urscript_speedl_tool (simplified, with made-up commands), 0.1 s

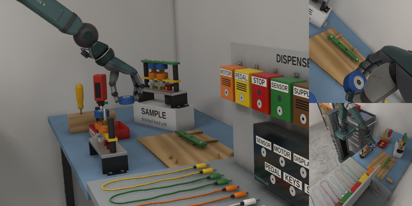R -109 291 1543, 1 100 0, 94 -1 33, 42, tips 15 19 125, 22 75 126, 4 76 125. Base. Camera 1320, -1 20 98, 100 6 0

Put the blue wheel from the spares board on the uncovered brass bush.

speedl(in_tool([0.006, -0.206, -0.005, 0.00, 0.00, 0.00]), a=5)
rq_move(183)
set_thumb([0.000, 0.000, 0.000])
set_index([0.000, 0.000, 0.000])
set_middle([0.000, 0.000, 0.000])
set_base([0.000, 0.000, 0.00])
